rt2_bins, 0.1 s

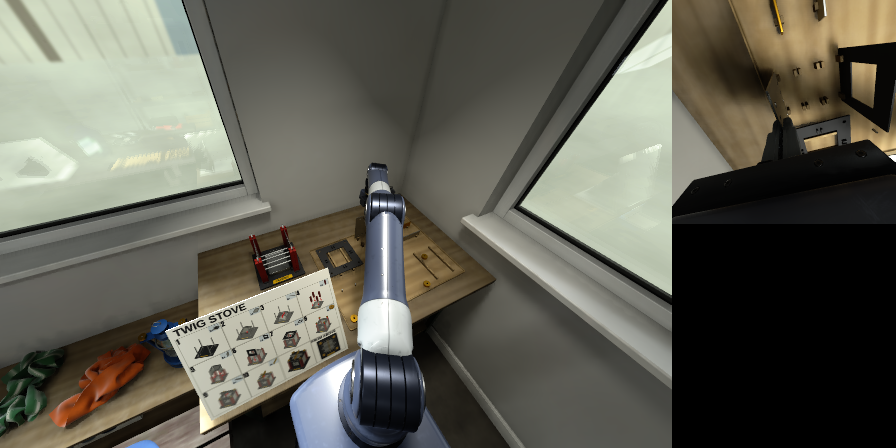R 641 -335 138, 0 10 -99, -100 -1 0, 2. Base. Camera 17 116 813, 66 -31 -69, -43 -90 0

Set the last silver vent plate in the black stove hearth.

0 130 137 143 128 128 128 254 128 128 128
